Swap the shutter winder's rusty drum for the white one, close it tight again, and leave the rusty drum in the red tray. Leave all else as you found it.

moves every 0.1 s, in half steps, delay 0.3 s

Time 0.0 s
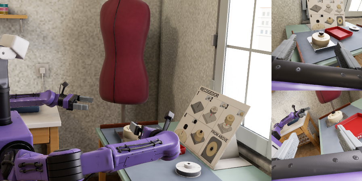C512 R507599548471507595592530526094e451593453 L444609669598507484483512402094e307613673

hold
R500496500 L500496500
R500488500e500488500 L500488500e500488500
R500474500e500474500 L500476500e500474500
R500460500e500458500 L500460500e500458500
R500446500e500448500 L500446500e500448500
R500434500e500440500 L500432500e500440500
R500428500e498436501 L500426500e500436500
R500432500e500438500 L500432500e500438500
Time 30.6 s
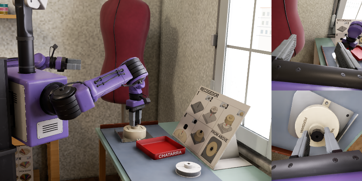C512 R503630651500600500426500432037e496548571 L428562704599507513512512401094e295566667

hold
R500500500500508500463
hold
hold
hold
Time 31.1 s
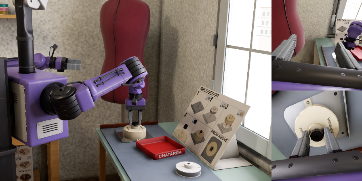C512 R502630651500600500400500491037e495548572 L428562704599507513512512401094e295566667

R502500499500492500500
R502500499500452500500
R502500499500408500500
R502498499500370500500
R502498499500352500500
R502498499500344500500
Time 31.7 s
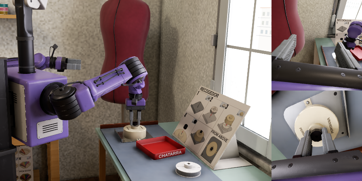C512 R502630651500600500401500487027e495548572 L428562704599507513512512401094e295566667

R500498500500342500500
R500498500500342500500
R500498500500342500500
R502498499500342500500
R502498499500342500500
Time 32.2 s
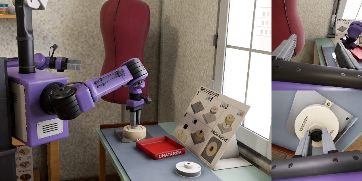C512 R502630651500600500451500413027e496549571 L428562704599507513512512401094e295566667

R502498499500342500500
R502498499500342500500
R502498499500342500500e498498501
R502498499500342500500
R502498499500342500500
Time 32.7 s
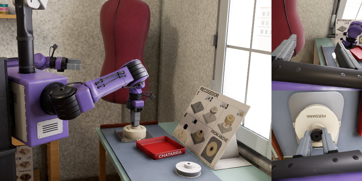C512 R502630651500600500559500419027e497550571 L428562704599507513512512401094e295566667

R502498499500342500500
R502498499500342500500
R502498499500340500500
R502498499500340500500
R502498499500342500500
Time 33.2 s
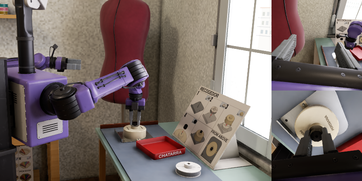C512 R502630651500600500600500500027e497550571 L428562704599507513512512401094e295567667

R500498500500342500500
R500498500500342500500
R500498500500342500500
R500498500500342500500
R502498499500342500500
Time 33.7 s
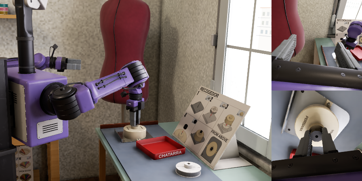C512 R502630651500600500540500592027e497551571 L428562704599507513512512401094e295567667

R502498499500348500500
R502498499500388500500
R502500499500434500500
hold
hold
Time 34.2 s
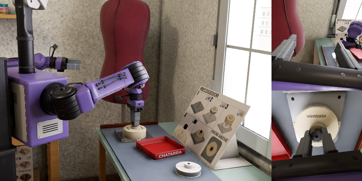C512 R502630651500600500450500587027e498552570 L428562704599507513512512401094e295567667

hold
hold
R502500499500500500510
hold
R500500500500508500500
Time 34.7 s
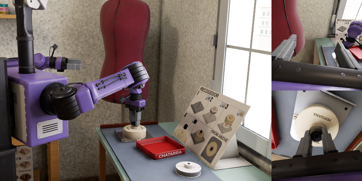C512 R502630651500600500427500569027e498552570 L428562704599507513512512401094e295567667

R498498501500544500500
R498498501500586500500e496492501
R500500500500622500500
R500500500500640500500
R500500500500646500500
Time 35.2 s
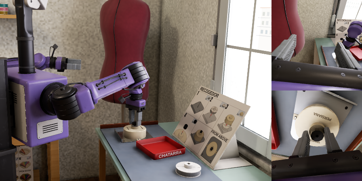C512 R502630651500600500434500575037e498552570 L428562704599507513512512401094e295566667

R499500498500648500500
R499500498500648500500
R499500498500648500500
R500500500500648500500
R500500500500648500500
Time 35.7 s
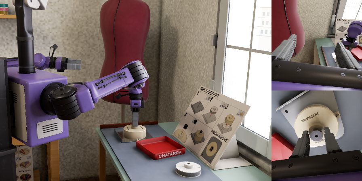C512 R502630651500600500510500600037e497551571 L428562704599507513512512401094e295566667

R500500500500648500500e496494501
R500500500500648500500
R500500500500648500500
R500500500500648500500
R500500500500648500500
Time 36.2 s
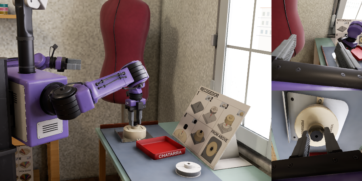C512 R502630651500600500588500547037e497551571 L428562704599507513512512401094e295566667

R500500500500648500500
R500498500500648500500
R500498500499648498500
R500498500499648498500
R500500500500648500500e495490504
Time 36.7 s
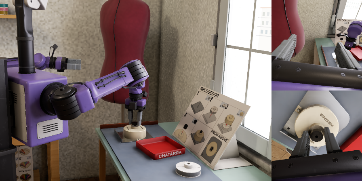C512 R502630651499600500588500453037e497550571 L428562704599507513512512401094e295567667

R500500500500648500500
R500500500500648500500
R500500500500648500500
R500500500500642500500
R500500500500604500500
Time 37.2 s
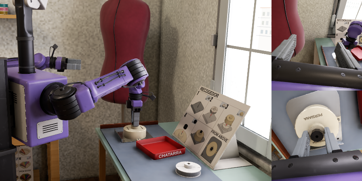C512 R502630651500600500510500400037e496549571 L428562704599507513512512401094e295566667

R499500498500562500500
hold
R499500498500508500463
hold
hold
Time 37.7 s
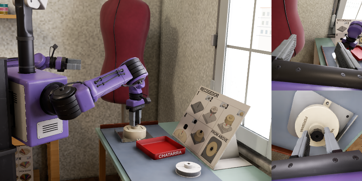C512 R502630651500600500434500425037e496548572 L428562704599507513512512401094e295566667

hold
R500500500500492500500
R500500500500454500500
R500500500500410500500
R500500500500372500500
R500500500500354500500
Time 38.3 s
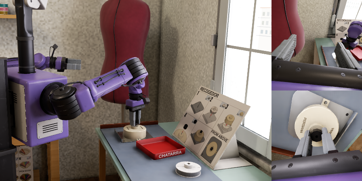C512 R502630651500600500432500427027e496548571 L428562704599507513512512401094e295566667

R500500500500348500500
R500500500500346500500
R500500500500346500500
R500500500500346500500
R500500500500346500500
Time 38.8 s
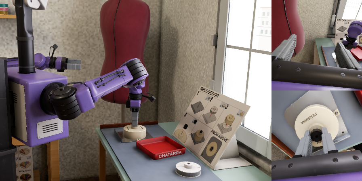C512 R502630651500600500499500400027e496549571 L428562704599507513512512401094e295566667

R500500500500346500500
R500500500500346500500
R500500500500346500500
R502500499500346500500
R502500499500346500500
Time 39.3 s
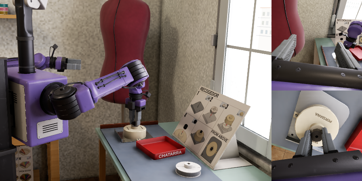C512 R502630651500600500585500447027e497550571 L428562704599507513512512401094e295566667

R502498499500344500500
R502498499500344500500
R502496499500344500500e497494499
R502496499500346500500
R502494499502346499500
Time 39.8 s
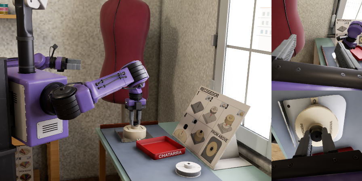C512 R502630651500600500589500545027e497551571 L428562704599507513512512401094e295566667

R502494499500346500500
R502494499500346500500
R502492499500352500500
R500496500500390500500
hold
